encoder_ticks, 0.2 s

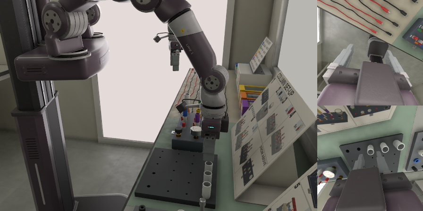R joints 26 51 37 59 0 33 -9, 477 -389 874, 0 0 -100, -28 -96 0, 38. L joints 5 33 19 102 0 26 -5, 444 218 984, 0 0 -100, 0 -100 0, 94. Torso joints 812. Base. Camera 294 -1039 1297, 5 92 -38, 100 -6 -1
2340,2623,2474,2716,2049,2424,1942,38,2100,2427,2265,3206,2049,2341,1995,94,812,0,0,2048

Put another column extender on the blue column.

2341,2627,2475,2713,2044,2419,1945,38,2100,2428,2265,3206,2048,2341,1996,94,812,0,0,2048
